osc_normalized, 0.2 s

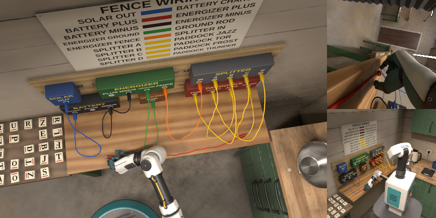R 446 -172 12, 68 49 -55, -59 81 0, 22, tips 15 21 124, 15 73 125, 6 44 74, -10 40 66, -21 39 59. Base. Camera 244 -340 1293, 26 -8 -96, -29 -96 0

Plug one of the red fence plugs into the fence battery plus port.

[0.004, 0.012, 0.004, 0.001, 0.001, 0.042, 0.62, 0.003, 0.023, 0.000, 0.001, -0.026, 0.000, 0.000, 0.000, 0.000, 0.000, 0.000, 0.000, 0.000, 0.000, 0.000, 0.000, 0.000, 0.000]
